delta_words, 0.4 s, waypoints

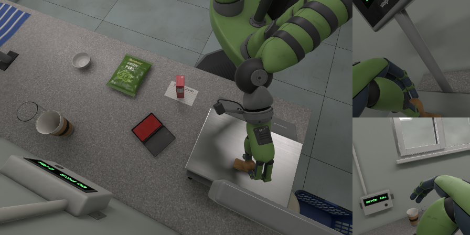R -178 350 599, 11 60 -79, -83 -39 -41, 118, tips 15 -28 141, 23 110 144, 6 110 144. L 180 545 53, 8 95 -29, -23 30 92, 31, tips 15 -17 147, 23 -64 144, 6 -62 144. Camera 714, -5 94 33, 100 5 0

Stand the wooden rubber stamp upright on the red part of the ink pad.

R away 1 tipaway 0 L left 1 up 7 close 18t501485501i499510497m500504498
